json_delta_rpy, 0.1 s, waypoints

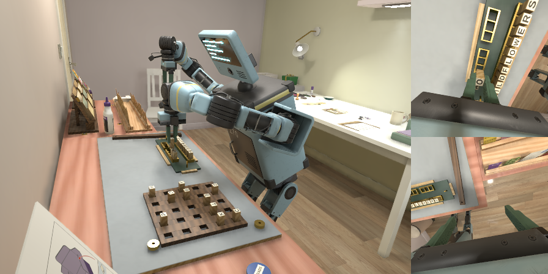R 365 -350 1258, 0 0 -100, 0 -100 0, 110. L 451 23 1086, 0 0 -100, -100 0 0, 16. Base. Camera 761 1087 1509, -38 -86 -35, -92 39 4

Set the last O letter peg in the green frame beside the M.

{"right": {"position": {"x": 0.3, "y": -0.2, "z": -0.3}}, "left": {"position": {"x": 0.4, "y": -0.9, "z": -19.7}, "rotation": {"roll": 0.0, "pitch": -0.1, "yaw": 0.0}, "grip": 0.00}, "base": {"forward": 0.1, "left": -0.3, "turn_left": 0.0}}
